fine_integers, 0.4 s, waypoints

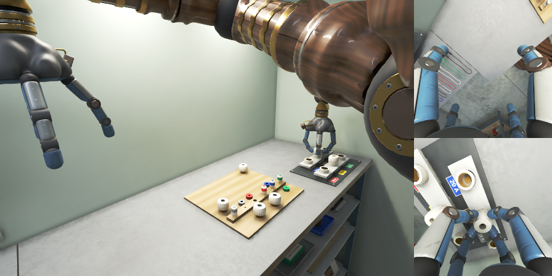R 542 -656 71, 0 0 -100, 40 -92 0, 36, tips 0 -28 179, 27 0 179, 0 28 178, -28 0 178. L 578 453 391, 0 0 -100, 0 -100 0, 195, tips 0 110 179, 110 0 179, 0 -110 179, -110 0 179. Base. Camera 95 468 501, 74 -61 -30, -65 -76 -5
54202,-65555,7053,-30721,-6427,65,3597,0,-2784,17892,2744,-43,17856,20,2773,17846,-2847,-18,17826,57779,45279,39133,-31403,10,42,19540,0,10976,17884,10981,1,17880,1,-10973,17884,-10969,3,17885,0,0,0

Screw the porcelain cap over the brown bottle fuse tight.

54112,-65651,6993,-30956,5458,97,2111,0,-1579,17337,1047,59,16958,-102,1028,17033,-1290,-83,17093,57787,45273,39132,-31411,10,24,19540,0,10976,17884,10983,1,17879,1,-10973,17884,-10969,3,17885,5,-3,0
